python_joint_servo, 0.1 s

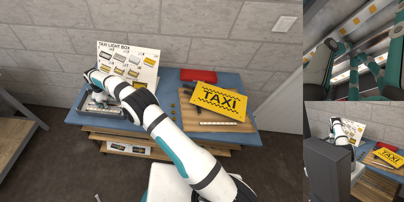R joints -51 70 44 0 65 -130, 521 571 20, 1 0 -100, -100 -1 -1, 14, tips 0 -15 145, 102 -32 138, 7 13 145, -7 13 145, -103 -32 138. Torso joints 718. Base. Head 8 53. Camera 16 202 795, 59 8 -80, 14 -99 0
arm.servo_j([-0.892, 1.226, 0.774, -0.006, 1.136, -2.261])
arm.gripper.move(0.014)
arm.move_thumb(0.000, -0.015, 0.145)
arm.move_index(0.102, -0.032, 0.138)
arm.move_middle(0.007, 0.013, 0.145)
arm.move_ring(-0.007, 0.013, 0.145)
arm.move_little(-0.103, -0.032, 0.138)
torso.move(0.718)
base.move(0.000, 0.000, 0.000)
head.move(0.140, 0.926)

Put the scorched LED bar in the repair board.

arm.servo_j([-0.891, 1.220, 0.767, -0.002, 1.151, -2.264])
arm.gripper.move(0.000)
arm.move_thumb(0.000, 0.012, 0.125)
arm.move_index(0.100, -0.032, 0.140)
arm.move_middle(-0.003, -0.009, 0.130)
arm.move_ring(0.003, -0.009, 0.129)
arm.move_little(-0.100, -0.032, 0.140)
head.move(0.138, 0.926)
